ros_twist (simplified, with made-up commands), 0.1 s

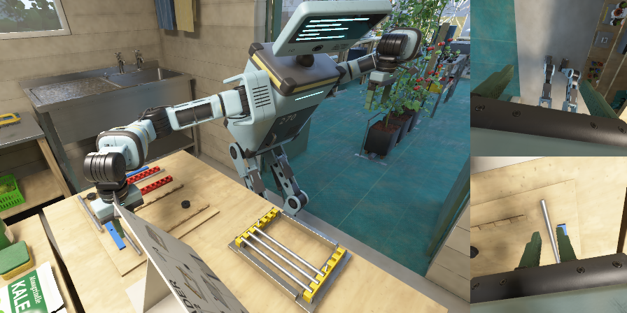R 208 -773 80, -1 0 -100, 14 -99 0, 26. L 352 175 275, 0 0 -100, 0 -100 0, 110. Base. Camera 782 -807 597, -70 50 -51, 59 81 -2

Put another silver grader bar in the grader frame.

right_twist: {linear: {x: -0.005, y: 0.013, z: -0.090}, angular: {x: 0.00, y: 0.00, z: 0.00}}
right_gripper: {position: 0.026}
left_twist: {linear: {x: 0.000, y: 0.000, z: 0.000}, angular: {x: 0.00, y: 0.00, z: 0.00}}
left_gripper: {position: 0.110}
cmd_vel: {linear: {x: 0.000, y: 0.000}, angular: {z: 0.00}}
